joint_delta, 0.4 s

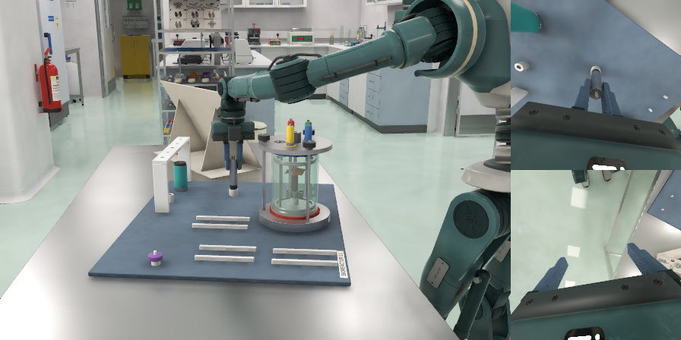R joints 117 30 -96 103 -65 92 -108, 407 -88 378, 0 0 -100, 0 100 0, 110. L joints 52 62 -59 73 -105 82 -15, 478 481 96, 0 0 -100, -36 -93 0, 20. Torso joints 466. Base. Camera -744 1142 474, 83 -49 -27, -51 -86 0

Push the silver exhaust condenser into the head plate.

R500501500501500500500500 L506505502508502509503480 B500500500
